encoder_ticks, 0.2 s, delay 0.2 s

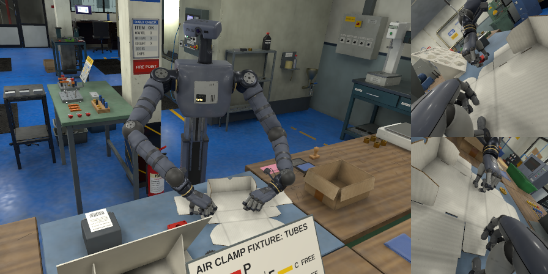R joints 56 28 -77 64 101 -45 -58, 590 -87 15, 3 8 -100, 28 96 9, 22, tips 17 21 106, 17 72 107, 6 43 74, -10 40 66, -22 39 60. L joints 35 27 -39 61 99 -57 -80, 582 124 10, 11 -34 -94, -26 90 -35, 12, tips 18 -27 107, 17 -66 108, 6 -43 74, -10 -40 66, -21 -39 60. Torso joints 815. Base. Camera 1613 -344 851, -89 21 -41, 20 98 6
2686,2370,1176,2773,3195,1539,1391,22,17,21,106,17,72,107,6,43,74,-10,40,66,-22,39,60,2451,2351,1599,2743,3171,1398,1140,12,18,-27,107,17,-66,108,6,-43,74,-10,-40,66,-21,-39,60,815,0,0,2048

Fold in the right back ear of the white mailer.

2675,2344,1185,2725,3204,1537,1357,22,16,20,106,16,72,107,6,43,75,-9,40,66,-21,39,60,2450,2332,1608,2699,3191,1389,1094,13,15,-27,107,17,-66,108,6,-44,75,-10,-40,66,-21,-39,60,814,0,0,2048
